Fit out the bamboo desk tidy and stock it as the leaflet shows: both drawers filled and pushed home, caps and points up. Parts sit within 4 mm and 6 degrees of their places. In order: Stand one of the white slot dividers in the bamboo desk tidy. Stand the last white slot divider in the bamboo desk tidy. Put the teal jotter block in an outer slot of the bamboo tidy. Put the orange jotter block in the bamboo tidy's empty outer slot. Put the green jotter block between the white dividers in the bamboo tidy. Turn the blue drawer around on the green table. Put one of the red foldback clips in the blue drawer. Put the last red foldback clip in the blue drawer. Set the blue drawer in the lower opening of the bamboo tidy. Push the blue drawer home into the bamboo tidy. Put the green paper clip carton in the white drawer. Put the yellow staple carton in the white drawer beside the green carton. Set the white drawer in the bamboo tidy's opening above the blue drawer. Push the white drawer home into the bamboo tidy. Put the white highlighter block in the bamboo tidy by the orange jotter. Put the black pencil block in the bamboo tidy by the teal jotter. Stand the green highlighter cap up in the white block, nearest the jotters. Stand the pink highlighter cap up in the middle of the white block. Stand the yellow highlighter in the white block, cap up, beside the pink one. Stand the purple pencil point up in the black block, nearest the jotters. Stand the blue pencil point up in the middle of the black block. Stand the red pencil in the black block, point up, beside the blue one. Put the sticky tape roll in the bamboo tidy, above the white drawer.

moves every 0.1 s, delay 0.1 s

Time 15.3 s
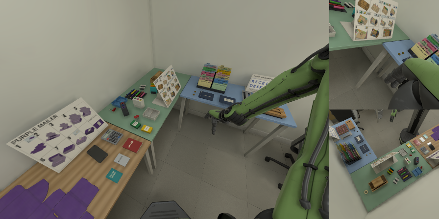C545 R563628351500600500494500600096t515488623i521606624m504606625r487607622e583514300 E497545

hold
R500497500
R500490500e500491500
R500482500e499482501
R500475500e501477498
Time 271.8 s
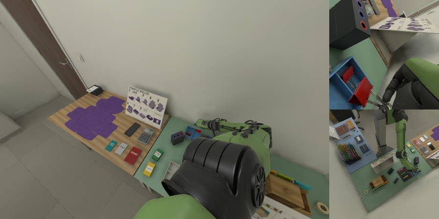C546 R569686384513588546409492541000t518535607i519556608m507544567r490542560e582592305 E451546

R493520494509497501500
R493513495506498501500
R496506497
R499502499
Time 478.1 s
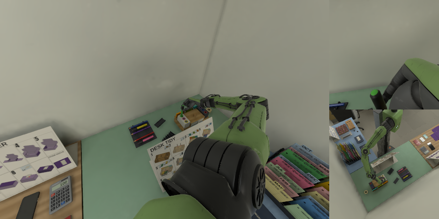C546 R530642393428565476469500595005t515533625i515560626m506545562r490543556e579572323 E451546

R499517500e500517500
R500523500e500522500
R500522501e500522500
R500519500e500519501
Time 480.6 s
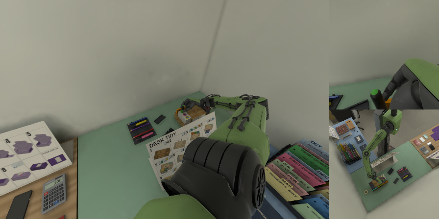C546 R530642393428565476469500595014t515527624i515567626m507544573r490540566e579572323 E451546

R500497500m500500502
R500491500e500491500
R500484499e500484500
R500479499e500479500
R500475499e500477501
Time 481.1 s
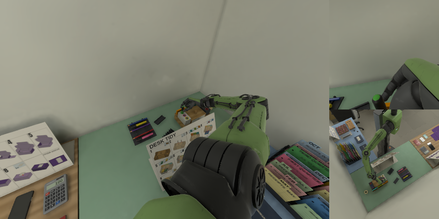C546 R530641393428565476469500595014t515527624i515567626m507544574r490540566e579571323 E451546

R500472499e499475502
R500473499e499475502
R500476498e500477501
R499476498e500477500
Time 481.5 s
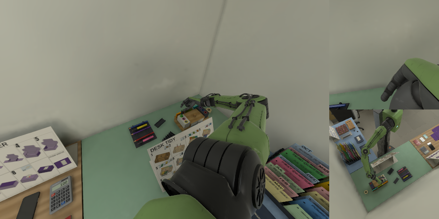C546 R530640394428564475468500595014t515527624i515567626m507544574r490540566e578571323 E451546

R499477498e500478500
R500476498e500478500
R500476498e500477501
R500476499e500477501
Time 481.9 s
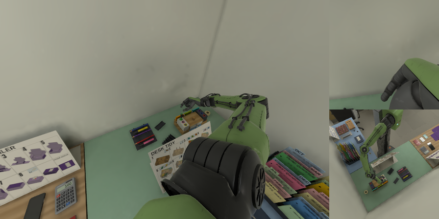C546 R530640393428564475468500595014t515527624i515567626m507544574r490540566e578571323 E451546

R500477499e500478500
R500477498e500478500
R500477498e500478500
R500479498e500479500
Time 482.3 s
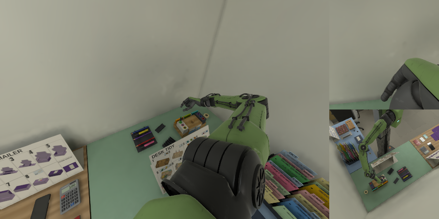C546 R530640394428564475468500595014t515527624i515567626m507544574r490540566e578571323 E451546

R500484498e501482498
R499491499
hold
hold
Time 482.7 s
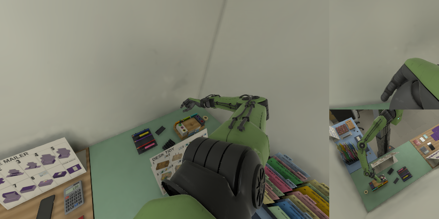C546 R530642393428565476469500595014t515527624i515567626m507544574r490540566e579572323 E451546

hold
R500499500
hold
B500500498
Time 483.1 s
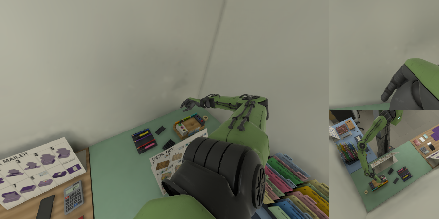C546 R530642393428565476469500595014t515527624i515567626m507544574r490540566e579572323 E451546

B500500493
B500500485
B500500475
R502500499 B500500466
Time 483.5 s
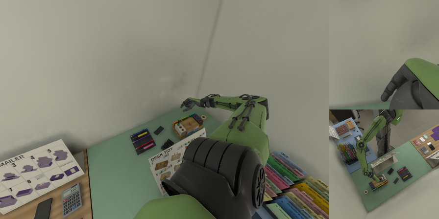C546 R530641393428565476468500595014t515527624i515567626m507544574r490540566e578571323 E451546

B500500458
B500500451
B500500444
B500500438
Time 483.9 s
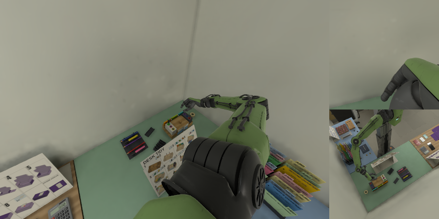C546 R530642393428565476469500595014t515527624i515567626m507544574r490540566e577572324 E451546

R501499500 B500500432
B500500428
B500500424
B500500422
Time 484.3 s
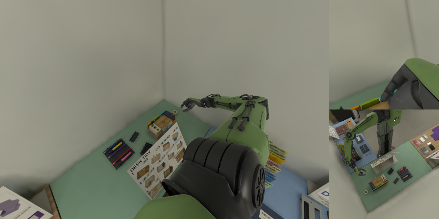C546 R531642393428565476469500595014t515527624i515567626m507544574r490540566e576572325 E451546

R500500499 B500500420
B500500419
B500500419
B500500421
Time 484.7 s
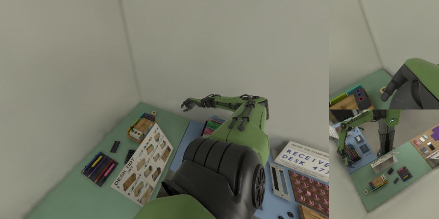C546 R531642393428565476469500595014t515527624i515567626m507544574r490540566e575572325 E451546

B500500424
B500500427
B500500431
B500500437
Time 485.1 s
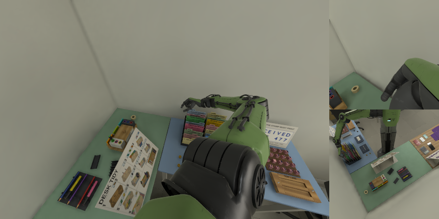C546 R531642393428565476469500595014t515527624i515567626m507544574r490540566e576572325 E451546

R499499500 B500500443
R498499500 B500500450
B500500458
B500500466
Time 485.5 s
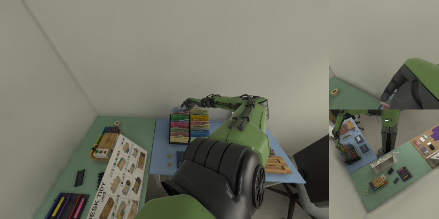C546 R530641393428565476469500595014t515527624i515567626m507544574r490540566e577572324 E451546

B500500474
B500500483
R498499499 B500500492
B495500498
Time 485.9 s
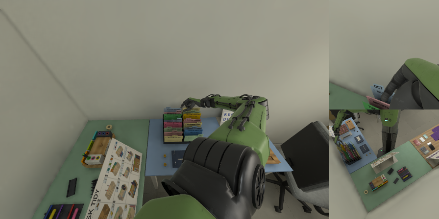C546 R530641393428565476469500595014t515527624i515567626m507544574r490540566e578572323 E451546

R498500500 B483500501
B468500501
B456500501
B447500500
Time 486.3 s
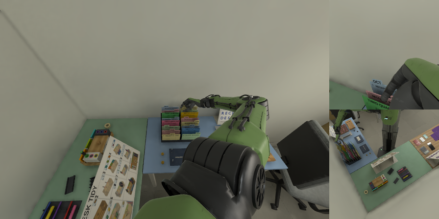C546 R531642393428565476469500595014t515527624i515567626m507544574r490540566e581572321 E451546

B443500501
B443500501
B448500501
B457500501
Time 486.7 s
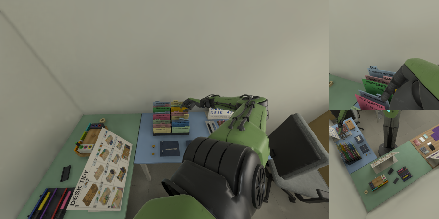C546 R530642393428565477469500595014t515527624i515567626m507544574r490540566e576572325 E451546

B470500500
B484500500
B496500501
B501500505
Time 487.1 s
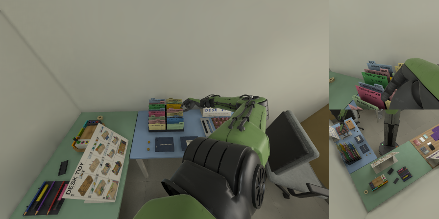C546 R530642394427565477469499595014t515527624i515567626m507544574r490540566e577572324 E451546

B501500511
B500500517
B500500522
B500500527
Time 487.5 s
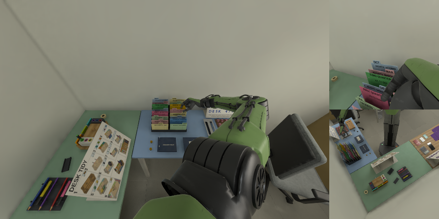C546 R530642393428565476469500595014t515527624i515567626m507544574r490540566e579572322 E451546

R498500500 B500500532
B500500538
B500500542
B500500547
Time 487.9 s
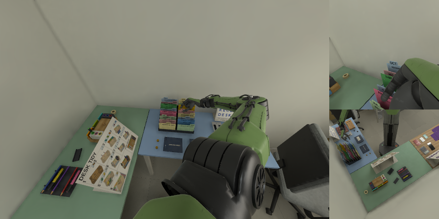C546 R530642393428565476469500595014t515527624i515567626m507544574r490540566e581572321 E451546

B500500551
R499500500 B500500556
B500500559
B500500563
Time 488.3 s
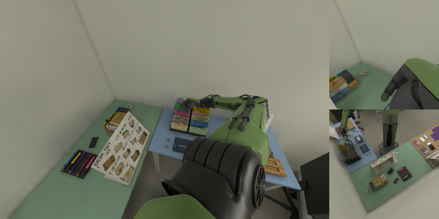C546 R530642393428565476469500595014t515527624i515567626m507544574r490540566e581572321 E451546

R499500500500499500500 B500500567
R499499499 B500500570
B500500572
B500500575
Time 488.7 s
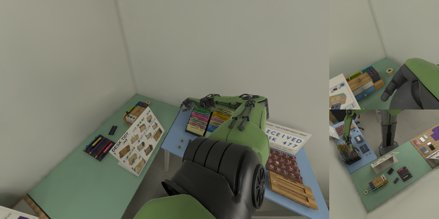C546 R529641393428565476468500595014t515527624i515567626m507544574r490540566e578571323 E451546

B500500578
B500500580
B500500582
B500500583
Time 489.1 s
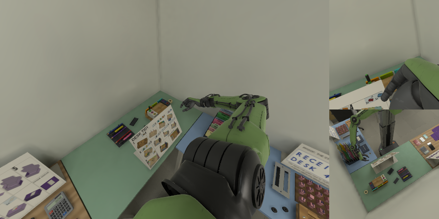C546 R529641393428565475468500595014t515527624i515567626m507544574r490540566e582571321 E451546

B500500585
B500500585
B500500585
B500500585
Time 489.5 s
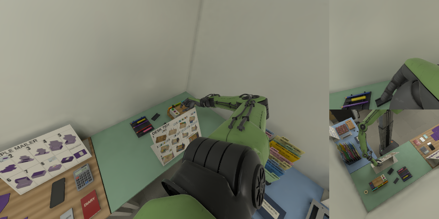C546 R529641393428565475468500595014t515527624i515567626m507544574r490540566e582571321 E451546

B500500586
B500500585
B500500583
B500500582
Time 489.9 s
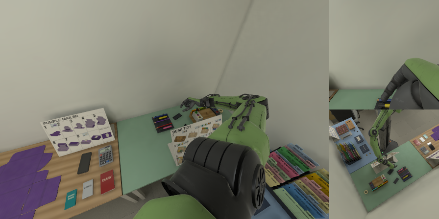C546 R529641393428565475468500595014t515527624i515567626m507544574r490540566e582571321 E451546

B500500580
B500500578
B500500576
B500500574
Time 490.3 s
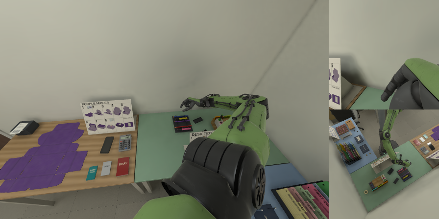C546 R529641393428565475468500595014t515527624i515567626m507544574r490540566e582571321 E451546

B500500570
B500500566
B500500563
B500500559
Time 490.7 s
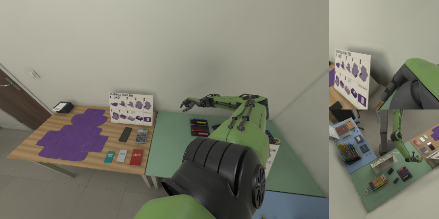C546 R530641393428565475468500595014t515527624i515567626m507544574r490540566e581571321 E451546

B500500555
B500500551
B500500547
R501500500 B500500542
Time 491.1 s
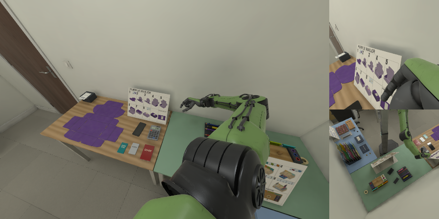C546 R530641393428565476468500595014t515527624i515567626m507544574r490540566e581571322 E451546

B500500536
B500500531
B500500527
B500500522
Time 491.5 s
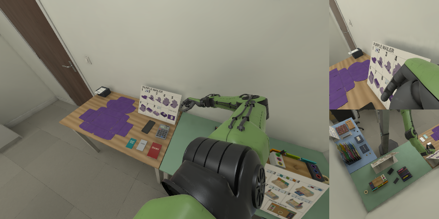C546 R530641393428565476468500595014t515527624i515567626m507544574r490540566e580571322 E451546

B500500516
R501500499 B500500511
hold
hold
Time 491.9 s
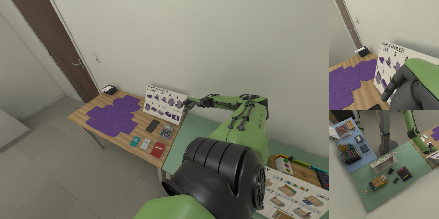C546 R530641393428565476468500595014t515527624i515567626m507544574r490540566e579571323 E451546

R501501500i500499500 B500500500
R507508505503504496500t500501500
R515518511507508492500
R525527515510512487500
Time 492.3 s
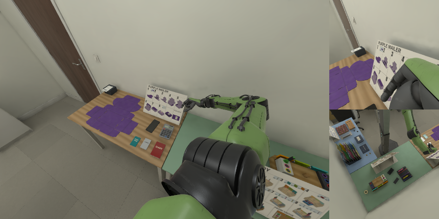C546 R532644395430568481472498596013t515527624i515567626m507544574r490540566e579572323 E451546

R535533517512515482500
R541536515511515479500
R544535511509515478500
R546533506507515477500
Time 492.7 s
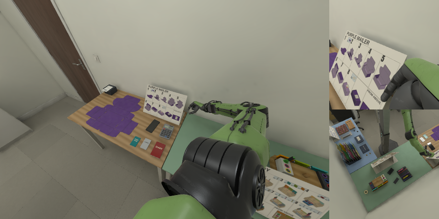C546 R549659403450586506490487599012t515528624i515566626m507544574r490540566e580577319 E451546

R547531501505515476500
R548529494503514475500
R548527489502513475500
R548525484499513475500
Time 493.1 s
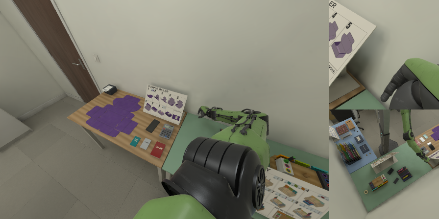C546 R571673402486597519506481598012t515528624i515566626m507544574r490540566e581583314 E451546

R548523479497513476500
R546520474495513476500
R544518470493512476500
R541516465491512476500
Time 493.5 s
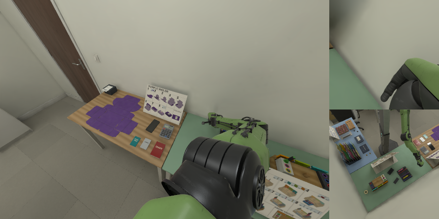C546 R594682392525596514518482597012t515528624i515566626m507544574r490540566e581589309 E451546

R539513461490512477500
R536510458488512478500
R533507455486512478500
R529505451484512479500
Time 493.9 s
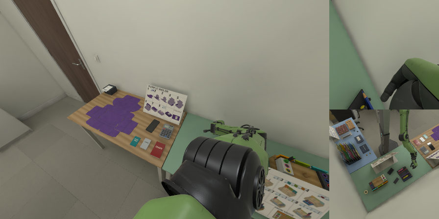C546 R610687377553585495528488595012t515528624i515566626m507544574r490540566e581595304 E451546

R524502451484512481500
R517499461487510486500
R510498474491506491500
R504499487495503496500
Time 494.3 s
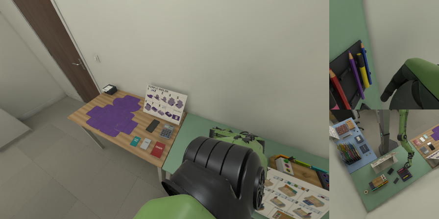C546 R622687356571563468542498591012t515528624i515566626m507544574r490540566e579601299 E451546

hold
hold
hold
hold
hold
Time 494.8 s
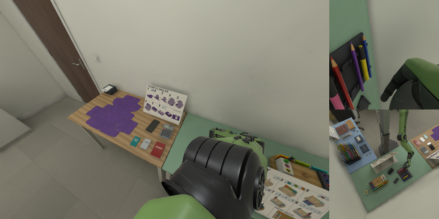C546 R623687352573559464544500590012t515528624i515566626m507544574r490540566e579601299 E451546

R499499500
hold
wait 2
R499499502
R498499504
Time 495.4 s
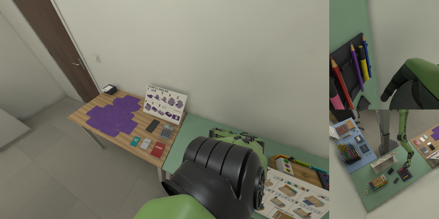C546 R623687352573559464544500590012t515528624i515566626m507544574r490540566e579601299 E451546

R498499503
hold
hold
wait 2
R499500500
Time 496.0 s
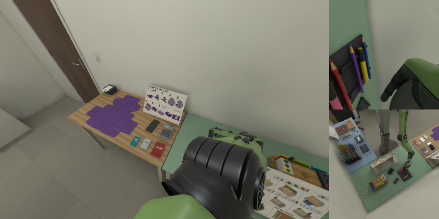C546 R622686354573559464544500590012t515528624i515566626m507544574r490540566e578602299 E451546

R499504500
R500511500e498511500
R500519500e500519500
R500526500e498525500
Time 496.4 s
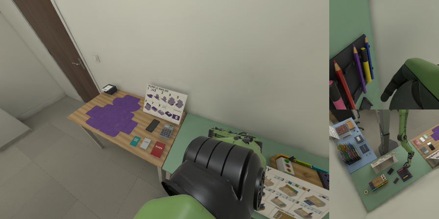C546 R622687354572559464544501590012t515528624i515566626m507544574r490540566e578601299 E451546

R500527500e497525501
R499525500e498524500
R499524500e499523500
R500523500e499523500
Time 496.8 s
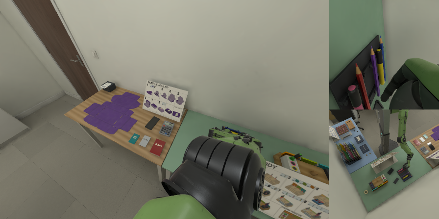C546 R622688353572559463545501589012t515528624i515566626m507544574r490540566e577602299 E451546

R500523499e500522500
R500521500e501521500
R500516500e504517500
R500508500e503509500
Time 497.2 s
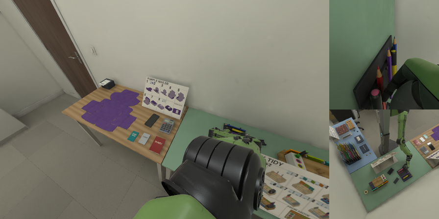C546 R622688353572559464545501589012t515528624i515566626m507544574r490540566e577602299 E451546

hold
hold
hold
hold
Rt500504500i500494500
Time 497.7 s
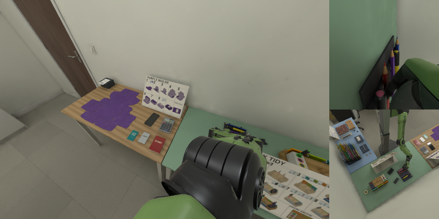C546 R622687354572559464544500590012t515528624i515566626m507544574r490540566e578602299 E451546

hold
Rt500504500i500493500
Rt500504500i501493500
Rt500501500i501497499
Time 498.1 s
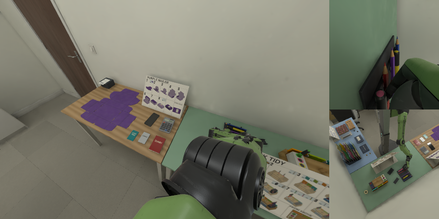C546 R622687354572559464544500590006t515531624i515561626m507544574r490540566e578602299 E451546

Rt500505498i501494497m500500498r500500499
Rt501508498i501492497m500500497r500500497
Ri501493498
Rt501509498i501493498m500500497r500500497
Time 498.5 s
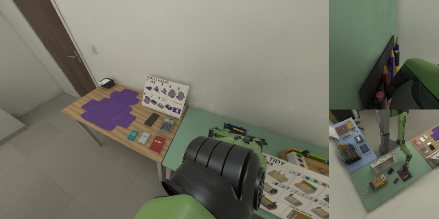C546 R622687354572559464544500590005t515531624i516559625m507544573r490540565e578602299 E451546

Ri501492498m500500497r500500497
Rm500500497
R500499500m500500497r500500497
R500494500m500500497r500501497e500495500
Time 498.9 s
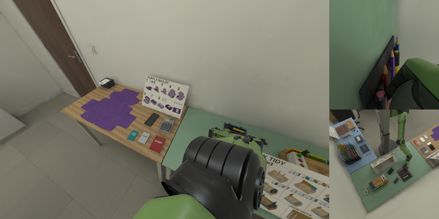C546 R622687354572559464544500590005t515532624i516559626m507544569r490540561e578602299 E451546

R500486500m500500497e500487500
R499479500m500500497r500501497e501480500
R499473499e503476500
R500471499m500500497r500501498e504474499
